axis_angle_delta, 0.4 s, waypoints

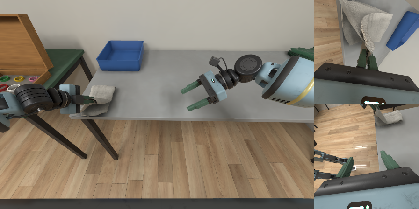R 511 -115 184, -10 82 -56, 99 12 1, 80. L 579 312 109, 66 -26 -71, 73 0 68, 6. Base. Head 0 49. Camera 188 0 518, 66 0 -75, 0 -100 0

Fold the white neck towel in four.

right position: 0.0 0.0 0.0
left position: 0.7 0.0 0.8; rotation: 0.07 1.00 -0.05 0.2; gripper: 0.7
base: 0.0 0.0 0.0
head: 0.0 -0.2
